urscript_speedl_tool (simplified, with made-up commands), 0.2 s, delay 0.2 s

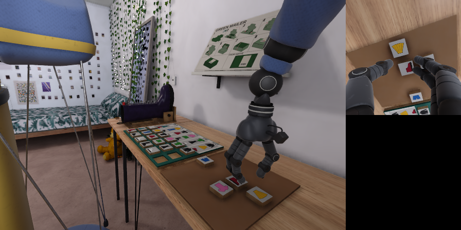R 240 270 421, 0 100 1, -98 0 -19, 51, tips 0 -38 176, 15 36 178, -15 37 178. Camera 1083, 1 23 97, 100 -4 0

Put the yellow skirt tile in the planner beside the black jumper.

speedl(in_tool([0.040, -0.012, 0.040, -0.02, -0.03, -0.63]), a=5)
rq_move(169)
set_thumb([0.000, 0.000, 0.000])
set_index([0.000, 0.000, 0.000])
set_middle([0.000, 0.000, 0.000])
